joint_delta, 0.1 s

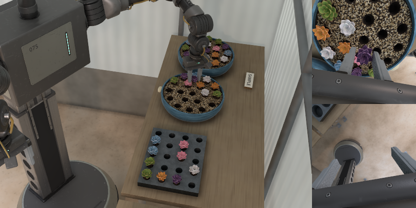R joints -29 142 36 97 -78 43 131, 481 -411 485, 0 0 -100, 0 -100 0, 110. L joints 101 76 -119 102 -71 -1 84, 401 549 154, 0 0 -100, -53 -85 0, 35. Torso joints 820. Base. Camera 1128 -640 1289, -45 57 -69, 77 64 2

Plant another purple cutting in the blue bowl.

R499501500499500500500500 L458487493481546489493499 B500500500
